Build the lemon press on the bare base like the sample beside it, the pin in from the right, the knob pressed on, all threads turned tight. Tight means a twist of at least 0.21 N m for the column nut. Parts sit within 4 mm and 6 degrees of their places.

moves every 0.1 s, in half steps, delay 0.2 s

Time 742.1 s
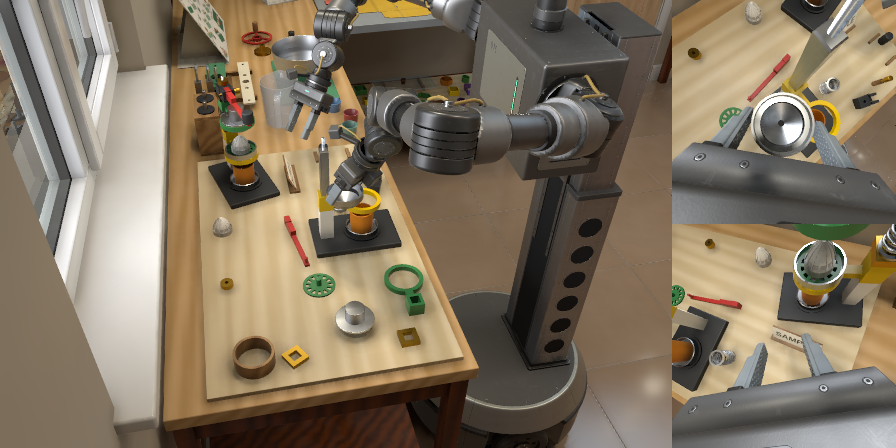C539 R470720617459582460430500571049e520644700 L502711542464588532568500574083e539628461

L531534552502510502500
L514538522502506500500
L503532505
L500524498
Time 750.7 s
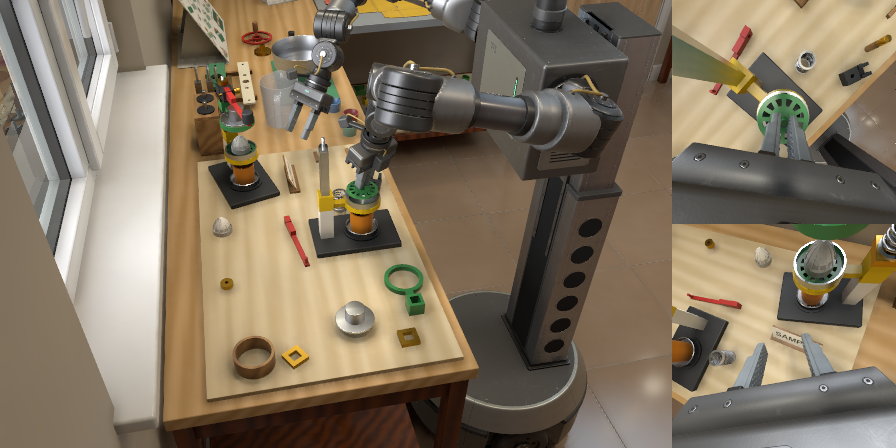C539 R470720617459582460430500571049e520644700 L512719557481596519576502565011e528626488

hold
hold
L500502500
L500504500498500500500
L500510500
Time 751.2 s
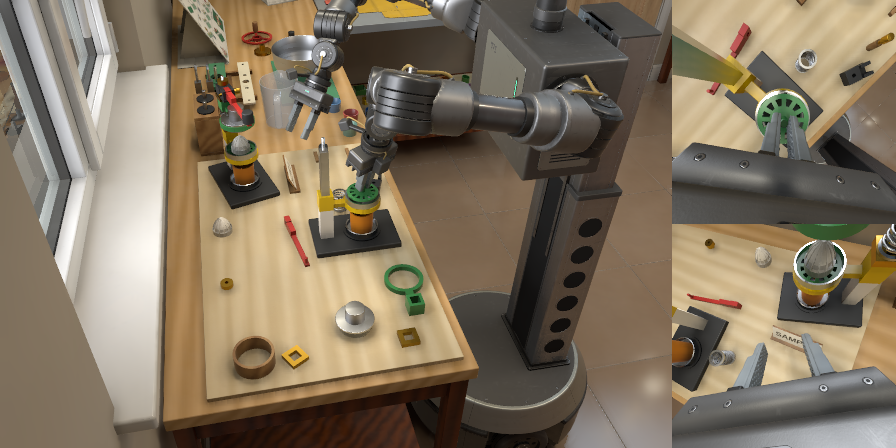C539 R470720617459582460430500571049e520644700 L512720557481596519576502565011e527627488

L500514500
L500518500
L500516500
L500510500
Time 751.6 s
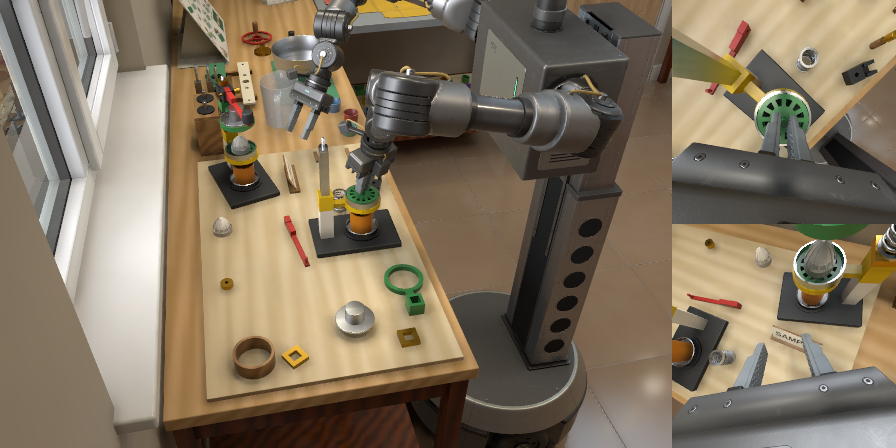C539 R470720617459582460430500571049e520644700 L512723557481596519576502565011e526629489

hold
hold
R515492481497512497525 L500500500500500500515
R528482457490528491500
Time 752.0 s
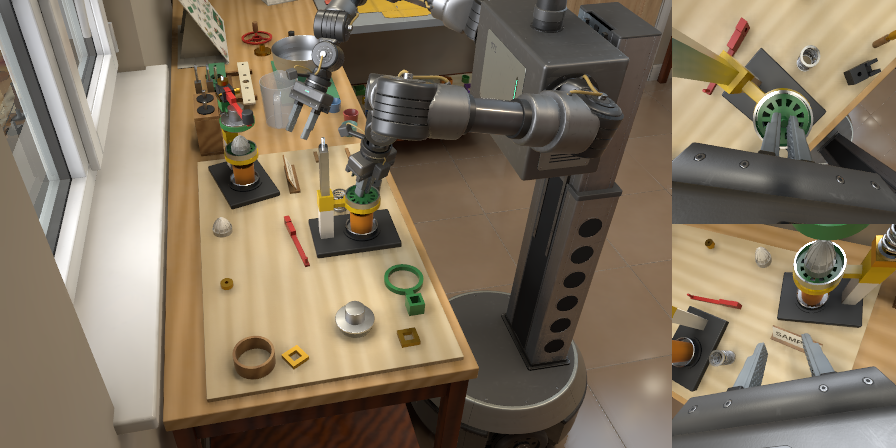C539 R470720617459582460430500571049e520644700 L512724557481596519576502565011e526630489

R534462432483546484500e463458438
R531446419478560479500e456440416 L501494496
R520434414474568478500 L503470495
R510434418472572479500 L507446485500498500500
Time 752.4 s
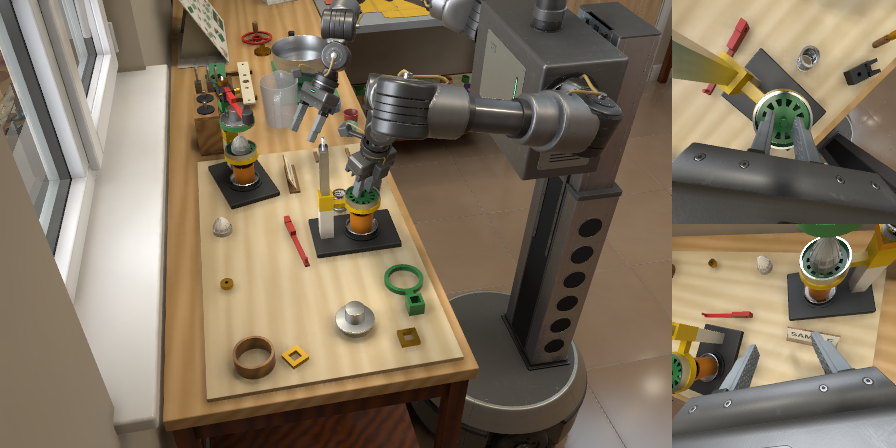C539 R475715608457582462448512585074e516640694 L511724557481596519576502565026e526630489

R498434426470574479500 L519438451500490498500
R491438430470574481500 L529446408499478496500
R483440430469574483500 L537466375499468494500e556466396
R479442430467574484500 L540486359497460493500e562478389
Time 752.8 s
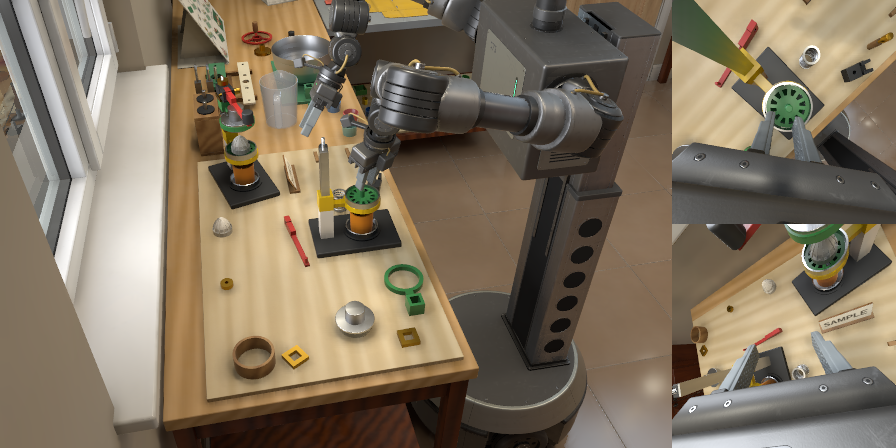C539 R476701591451582470503536593074e508625669 L515713548481597517571501571026e532622480

R474450435467572484500 L541502357498456491500e566496390
R467456439464572486500 L540508361497454493500e572508391
R458466441464572488500 L537514363497452493500e579512395
R454474440463572490500e503480415 L538518361497452493500
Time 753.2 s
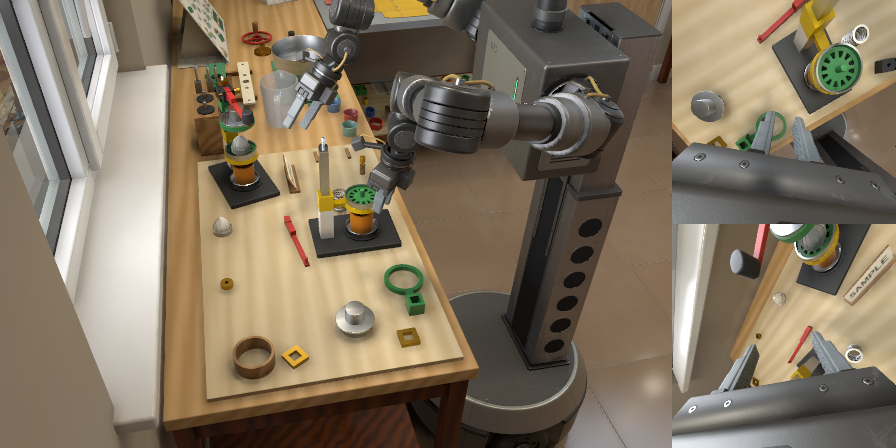C539 R471691578447581476545551573074e507618655 L522712523481598512551499586026e541619463

R448488441463572492500e505484415 L538520359497452495500
R443502446461570493500e500506420 L538522359498452498500
R440524458460570495500e491536430 L538524361498454498500
R439538470460570497500e487552440 L536524367497458497500
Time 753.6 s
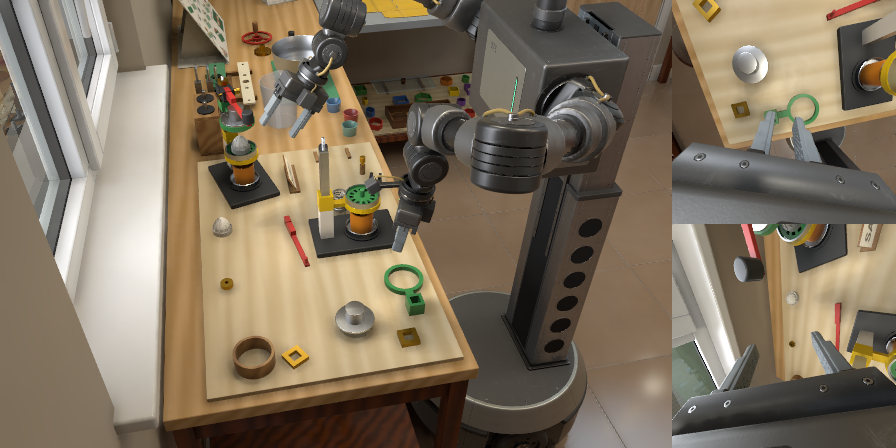C539 R461687566442580483575560527074e507614638 L529715495482598505519499598026e559623442

R441552478459570499500e486562445 L532520376496464499500
R444562483457570498500e486568452 L530518388496470499500
R447570488457570500500 L521514415498478500500
R450574493454570502500 L515508444498488500500
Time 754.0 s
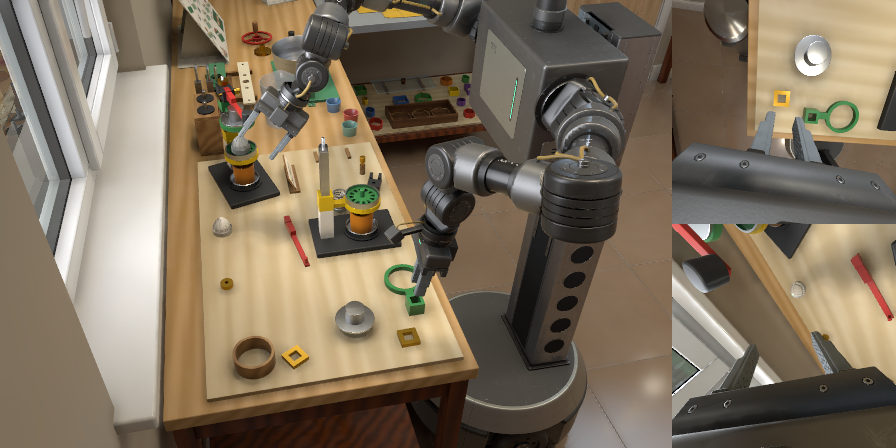C539 R448696559438578491575556465074e504627622 L537720466483598498489500599026e587634424

R453580500454568504500 L506502475
R454586506454568504500
R455592506454566506500
R457596509455564508500 L500498502500500500500
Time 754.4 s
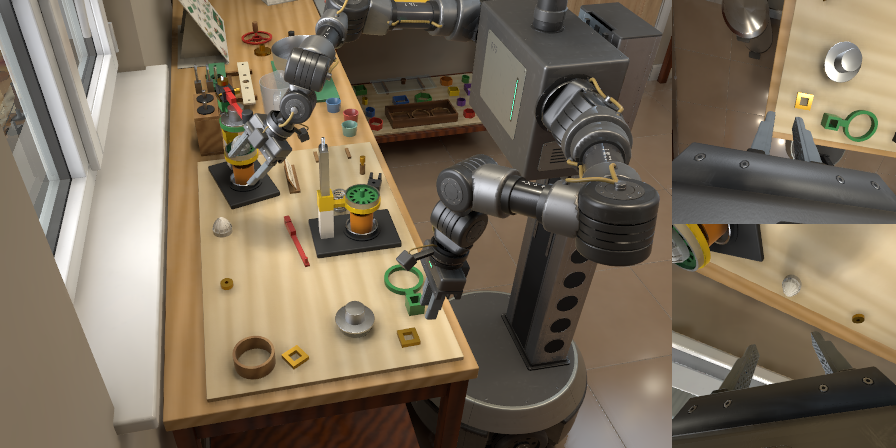C539 R440710558434576497551542424074e503638617 L539722458483598497484500599026e593637421

R459600509457562509500
R463596510461556510500
R473576510470540507500 L500500500
R481552510480526506500
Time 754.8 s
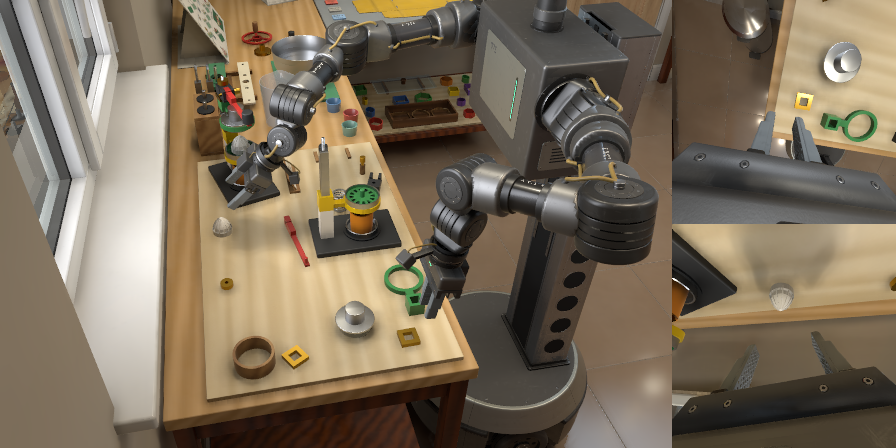C539 R431728559432573505510516402074e503657611 L539721458483598497484500599026e593637421

R488530508487514503500
R493520503493508503500
R495514503495506503500
R498512502496506501500
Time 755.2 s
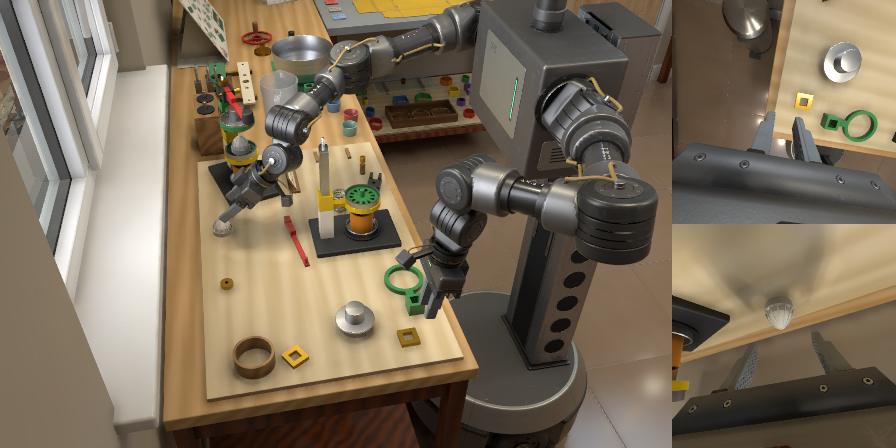C539 R428738561430571507492502400074e506668607 L539721458483598497484500599026e593637421

R498508502
hold
hold
R500500500500500502500
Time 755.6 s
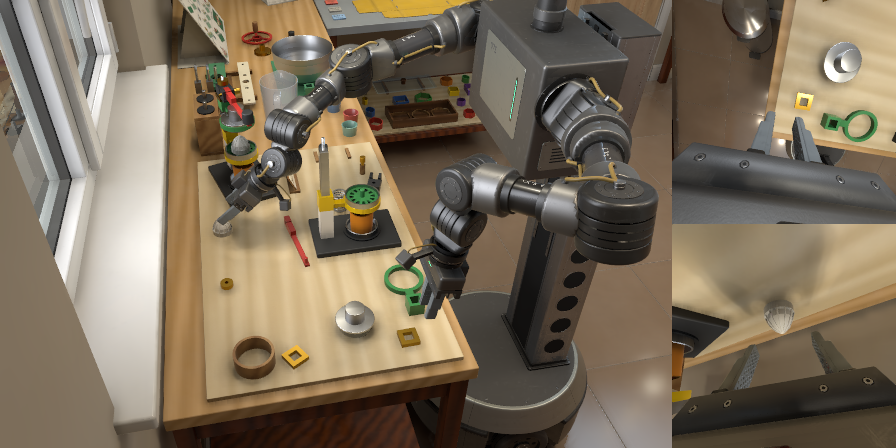C539 R427740561430571508489500401074e506670607 L539721458483598497484500599026e593637421

hold
hold
R489530504500500500494
R476558505
R474566504
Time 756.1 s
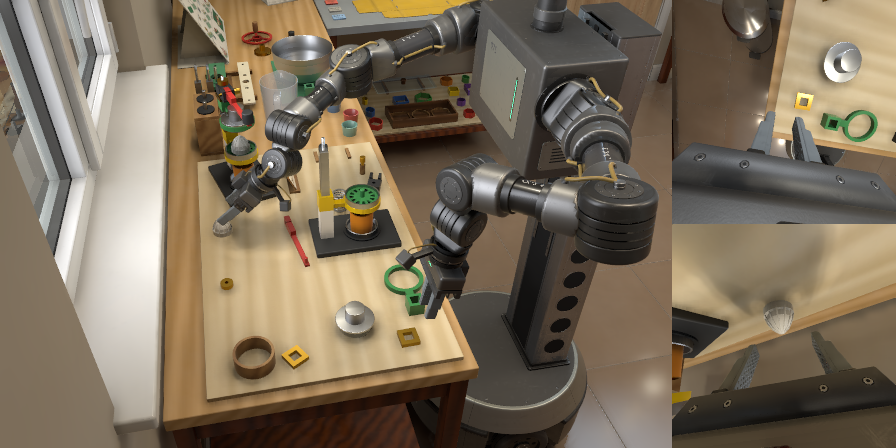C539 R427740561430571508489500401074e506670607 L539721458483598497484500599026e593637421

R479550501
R489528502
hold
hold
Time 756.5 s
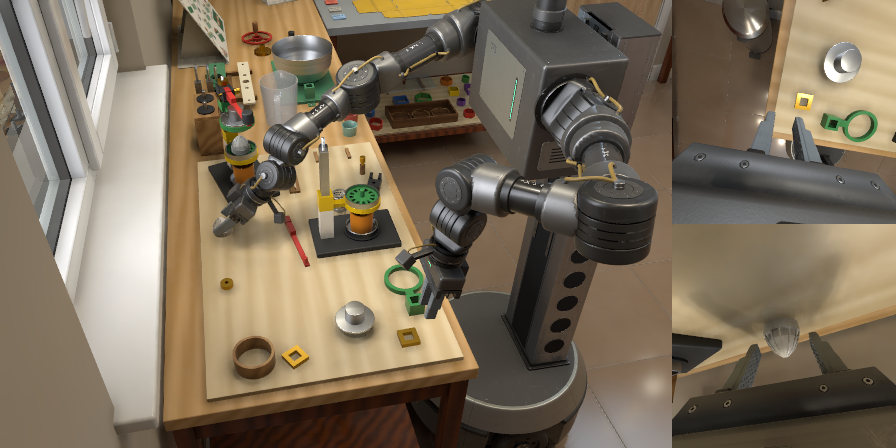C539 R422751562430571508489500401068e512678599 L539721458483598497484500599026e593637421

hold
hold
R500500500500500500477
R500500500
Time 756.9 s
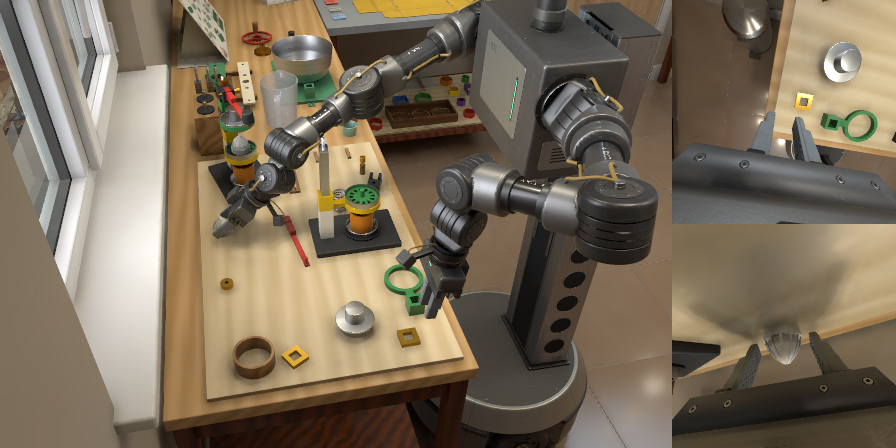C539 R422753562430571508489500401068e513680598 L539721459483598497484500599026e593637421

hold
hold
hold
hold
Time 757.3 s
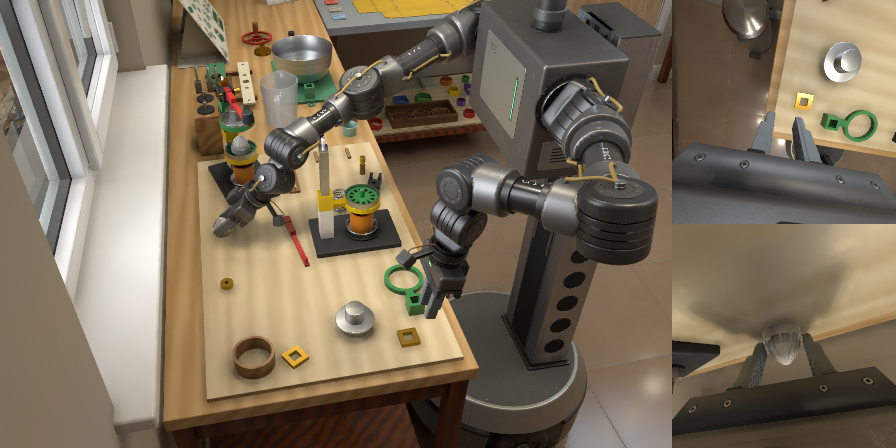C539 R422753562430571508489500401046e513680598 L539721458483598497484500599026e593637421

R500484498
R502452492
R504414484
R510386474
R518368467e489412495
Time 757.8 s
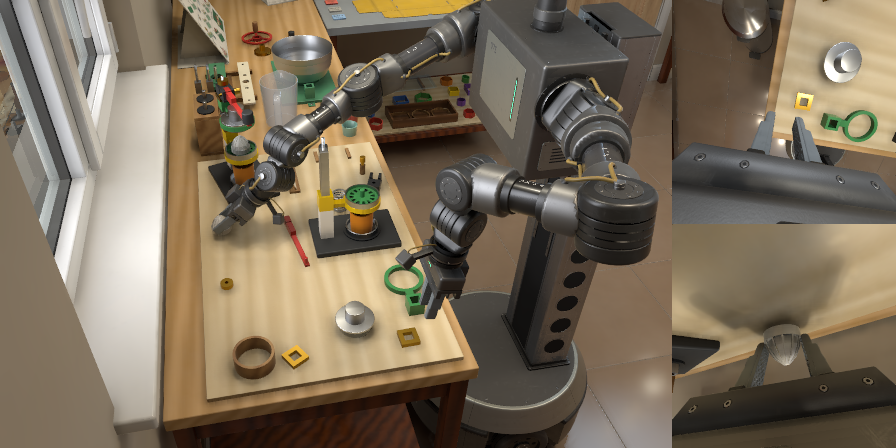C539 R422749561430571508489500401046e511677599 L539721458483598497484500599026e593637421

R523362462
R529362462502498498500
R536364459507494497500
R539380464519478498500
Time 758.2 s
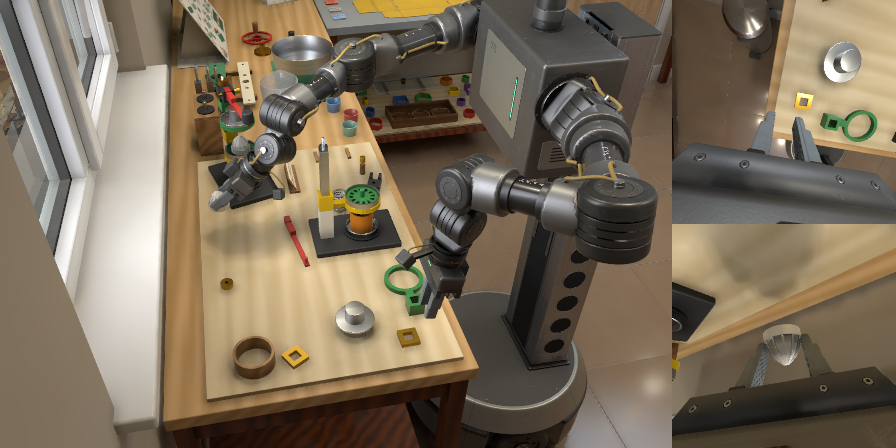C539 R425725555429570508489500401046e508661600 L539721458483598497484500599026e593637421

R536408469536460496500
R532434477546446494500
R530446478553438494500
R528454484554436496500
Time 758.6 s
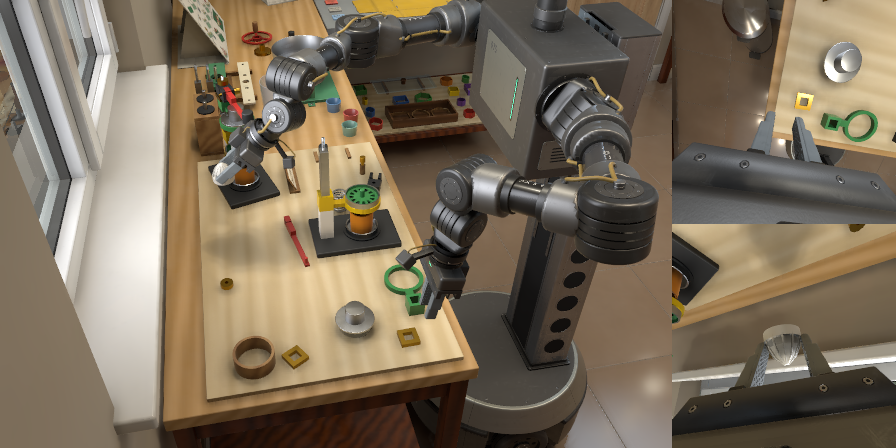C539 R432701548429571506504512401046e509646597 L539721458483598497484500599026e593637421

R530458484554436496500e509450506
R532462485554436498500
R535466483552436497500
R534470485553436500500
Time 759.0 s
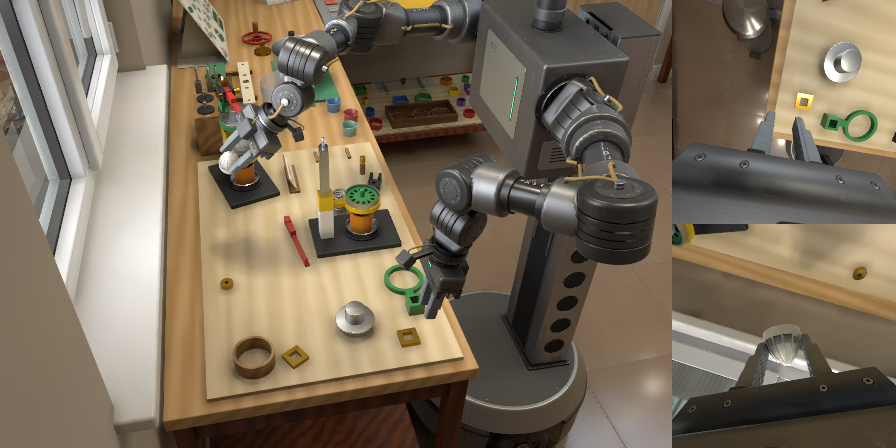C539 R438691544430571502545546423046e510636598 L539721458483598497484500599026e593637421

R534472487553434500500
R536478488553436502500
R538480488553436502500
R540484488552436504500
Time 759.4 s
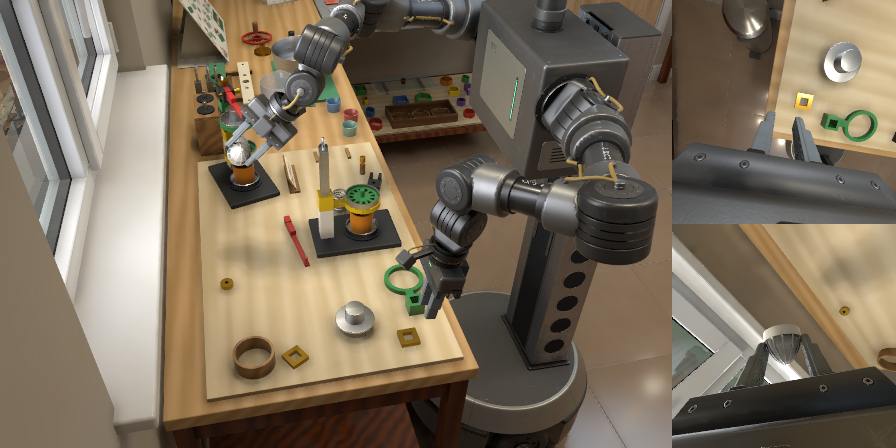C539 R445685541431572497570566471046e512628599 L539721458483598497484500599026e593637421

R540486488552434504500e510462509
R541492491552434506500e512460509
R541496493552436506500
R541498493552434508500
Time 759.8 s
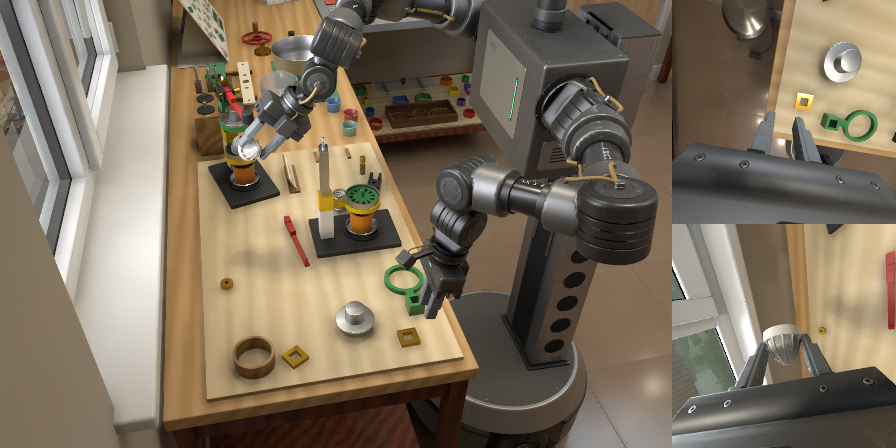C539 R453682538432572492568567529046e513621601 L539721458483598497484500599026e593637421

R540500495552434508500
R540504497551434510500
R539506499551436510500
R537508498549436511500
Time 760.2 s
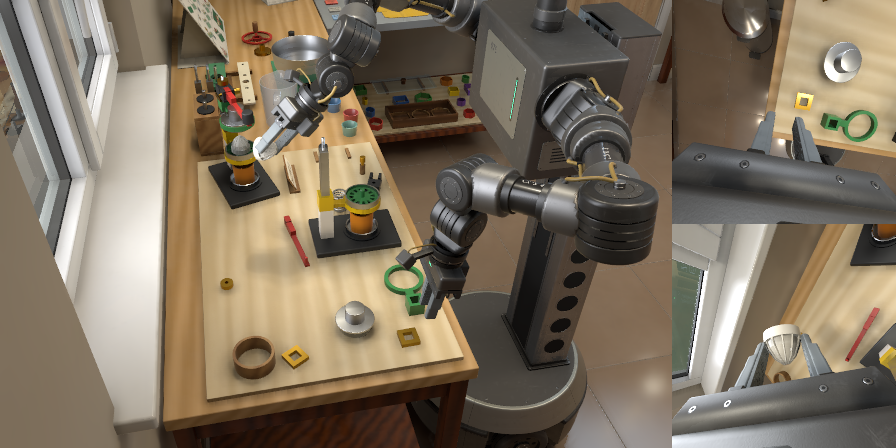C539 R461681537433573487540551576046e516614603 L539721458483598497484500599026e593637421

R537508498549436511500e514472503
R537512498550434513500e516472502
R537512498550434513500
R537514500550434515500
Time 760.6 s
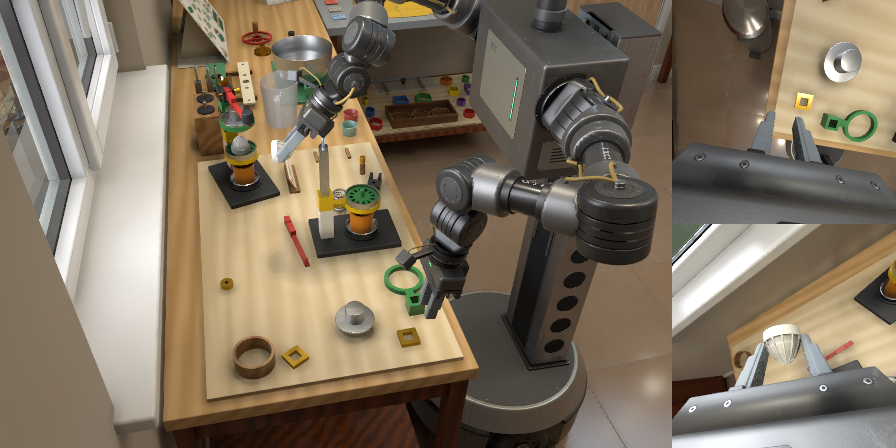C539 R468683536434573483496520598046e518609604 L539721458483598497484500599026e593637421

R534514502550434515500
R536516504549434517500
R536518504549434519500
R534520504547436519500
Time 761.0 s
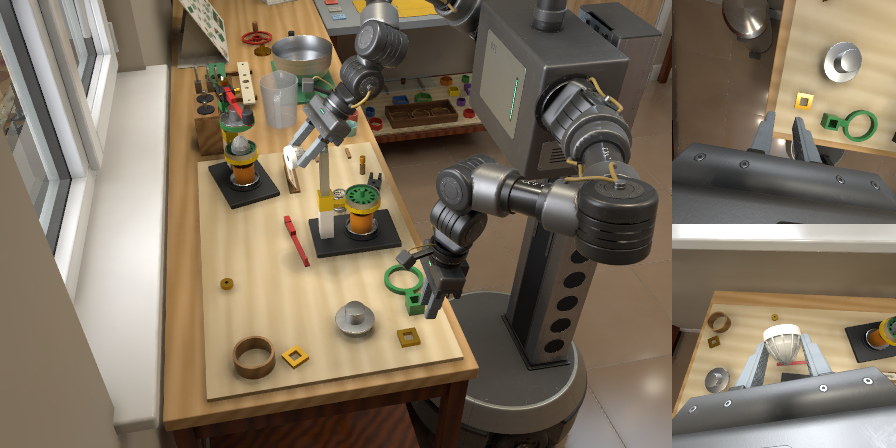C539 R476686536435573478453484587046e521605604 L539721458483598497484500599026e593637421

R534518504549434519500e518480494
R534520506549434519500
R533520508547434521500e507492497
R533522508546436523500e493506505
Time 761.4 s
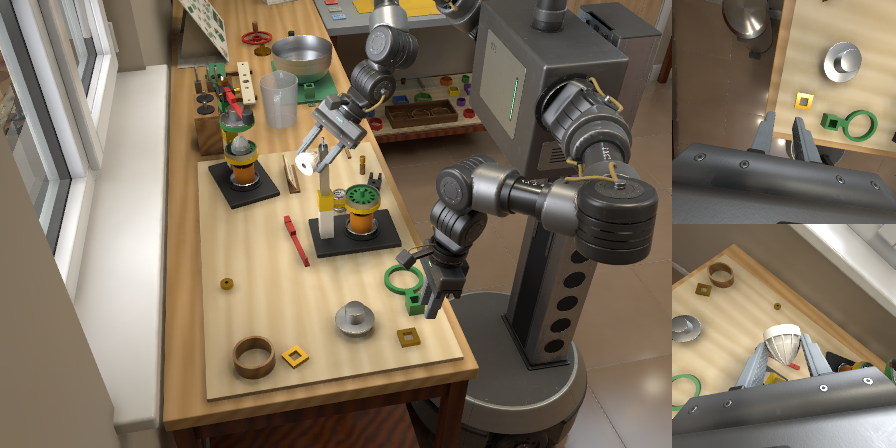C539 R483690537437573473425452546046e523601604 L539721458483598497484500599026e593637421

R533524509546434525500e494508501
R533526509546436525500e496506499
R532524511547436527500e489512504
R534524512547436527500
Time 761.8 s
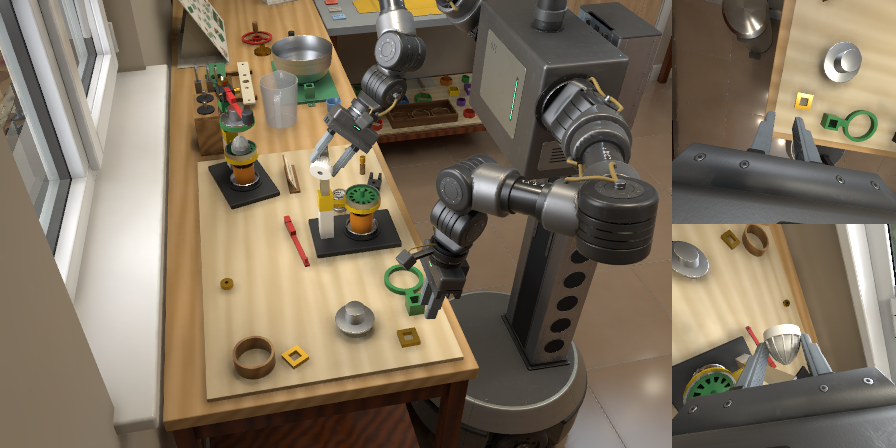C539 R489694538438572468426433492046e524601604 L539721458483598497484500599026e593637421

R532524513545436527500
R524520512536448523500
R513512507518472512500
R503504503505492503500
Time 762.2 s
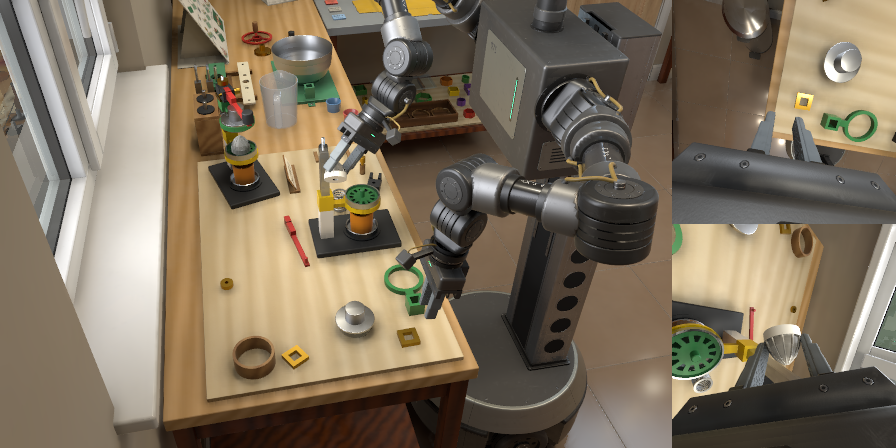C539 R496699541440572464454433442046e523602603 L539721458483598497484500599026e593637421

hold
hold
R513510507518476512500e484518507
R526522514535450524500e483522502
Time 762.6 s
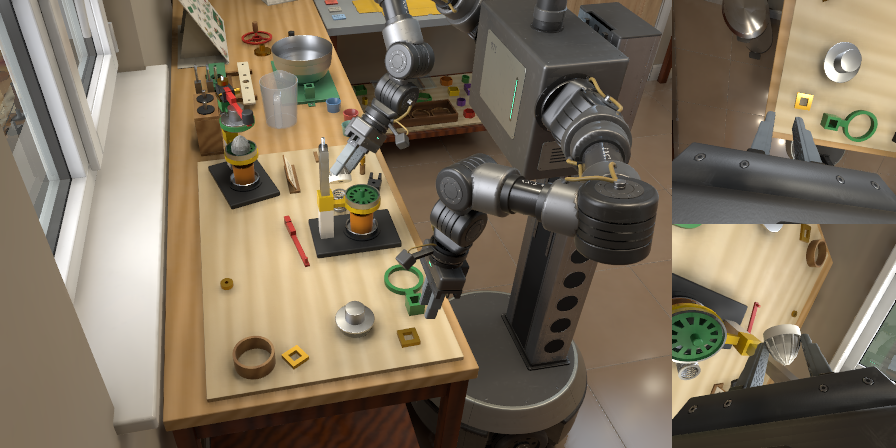C539 R497701542441571463466436431046e523603603 L539721458483598497484500599026e593637421

R532530522544436531500e488518497
R532530524544436533500e481526502
R533530526542436532500e478532505
R532532530542438532500e484526500
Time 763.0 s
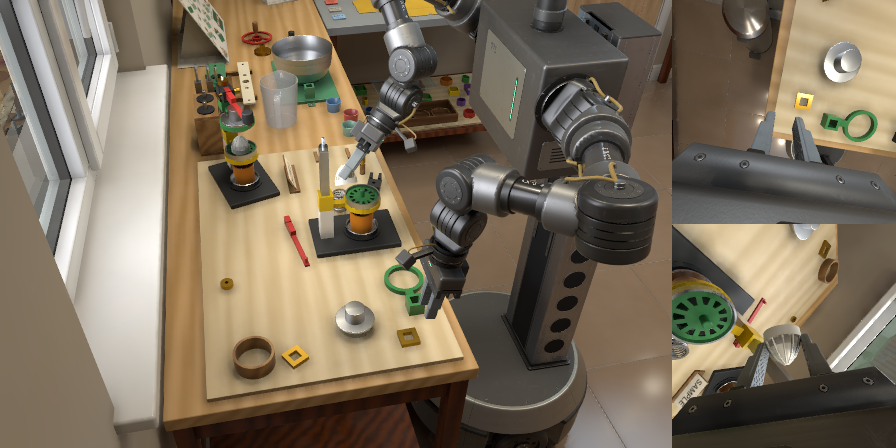C539 R501704544442571460495448415046e520606603 L539721458483598497484500599026e593637421

R528530537541438534500e490520498
R528530539540442534500e475538509
R521524535531454527500e475540513
R514522528520468519500
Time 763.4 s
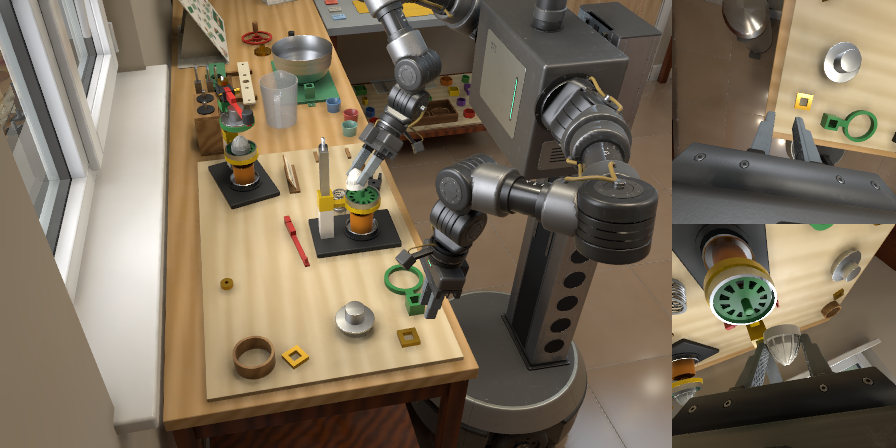C539 R508711550444570456543479412046e517611604 L539721458483598497484500599026e593637421

R507518516512484511500
R503516507505494503500
R500510500
hold
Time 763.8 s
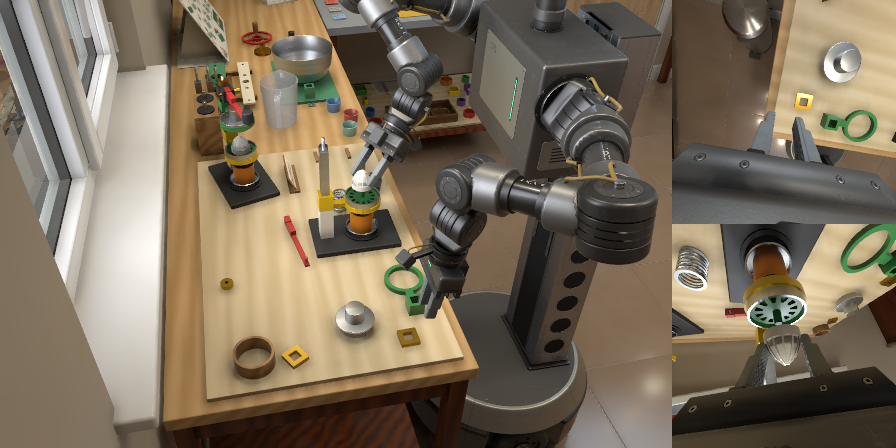C539 R511715556445569453565501424046e513618605 L539721459483598497484500599026e593637421

hold
hold
hold
R502500502
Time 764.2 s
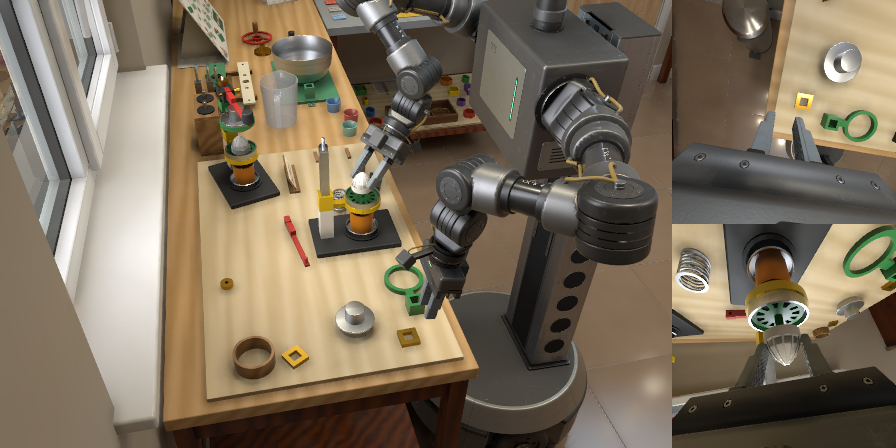C539 R511717556445570454565501424046e512619605 L539721458483598497484500599026e593637421

R502504502498500502500e494516499
R501510504e487530501
R502516502e485534503
R500520502
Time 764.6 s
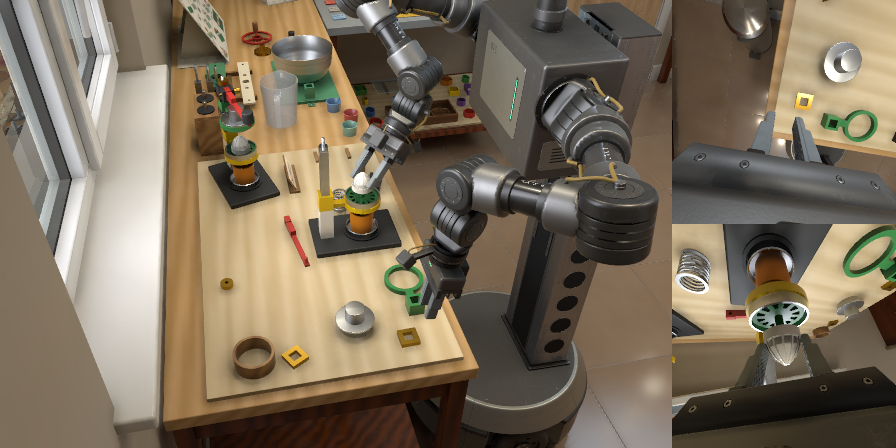C539 R511717556445569453565501424046e512620605 L539721458483598497484500599026e593637421

R500524500
R500522500
R500516500
R500508500
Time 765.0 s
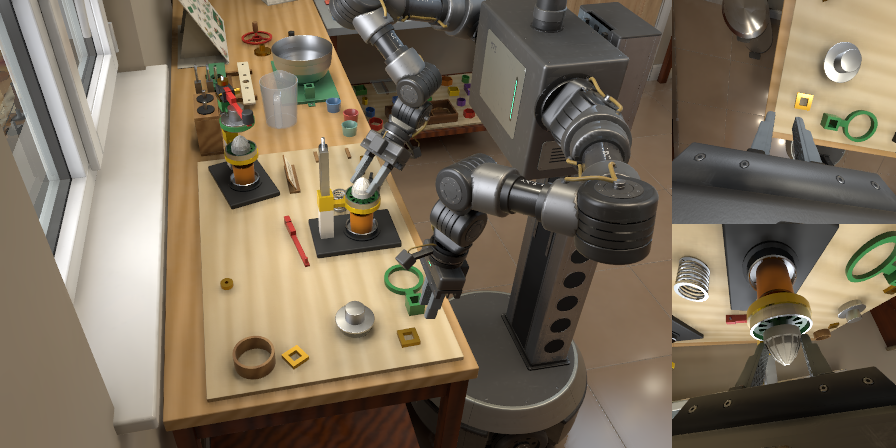C539 R511721556445569453565501424046e510626605 L539721458483598497484500599026e593637421

hold
hold
hold
R500500502500500500515 L473498502497494503523
L441500505494490509500
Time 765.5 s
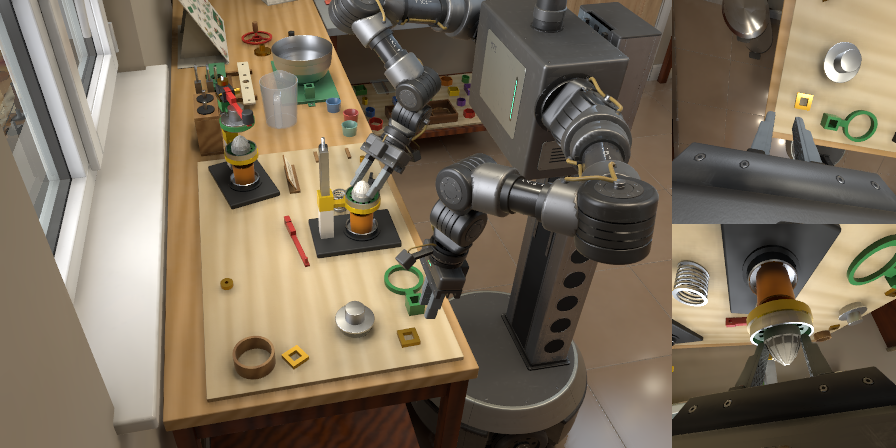C539 R511723556445569453565501424046e509629605 L539721458483598497484500599026e593637421

R500500502 L408510510488482516500
R502494502 L389524510483476523500
R508474508 L377536509481472530500e383502553
R514454518498502498500 L375542507480470534500
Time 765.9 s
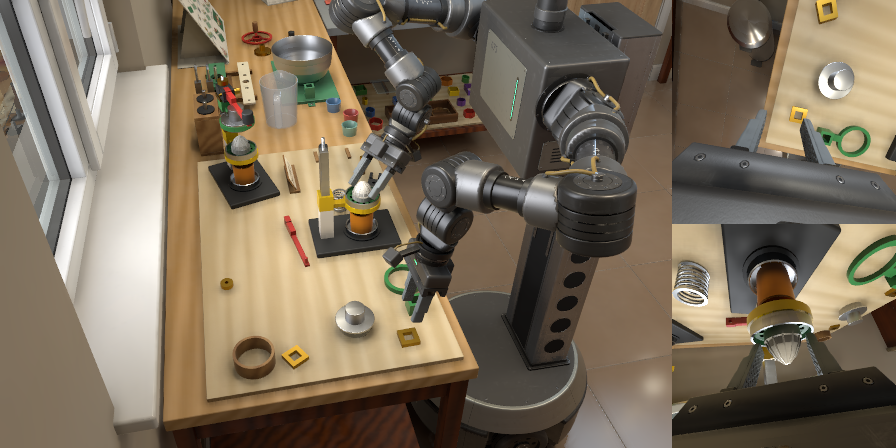C539 R511723556445569453565501424061e509629605 L529722459478597492477503597049e584635424

R512448540489520485500 L378548505481468539500
R500454562477540468500 L378552505480468541500
R489470575470554458500 L380558504482470541500e404574568
R482484578467560454500 L385562500485472540500e422588562
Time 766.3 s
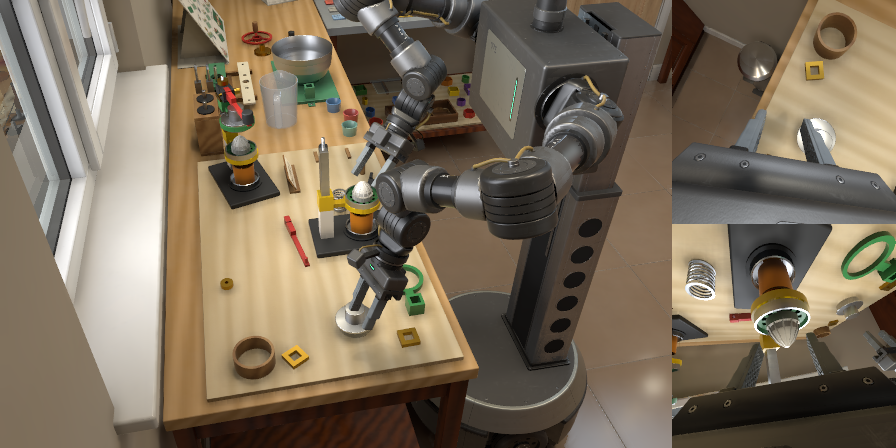C539 R513716560445570454562496421061e512620605 L504730460461588473456508590049e561638436

R481496574469562456500e490472606 L407562495488478534500
R483498566471564456500e503464597 L427556489492484527500
R484500560472564459500e507470588 L454540487494492517500
R484502560472566461500e501486593 L476524490495496511500
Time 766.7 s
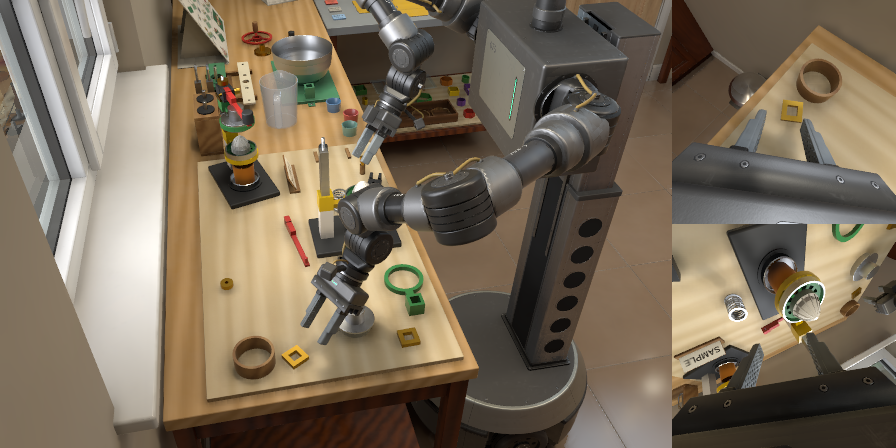C539 R510712575450576459521465409061e509613627 L482742461448573456438503579049e544653449

R482506560474566461500e502496589 L491510496
R482506560474566463500e506498583 L496504499
R483506558475568466500e501516584
R484506554477570466500e502520582
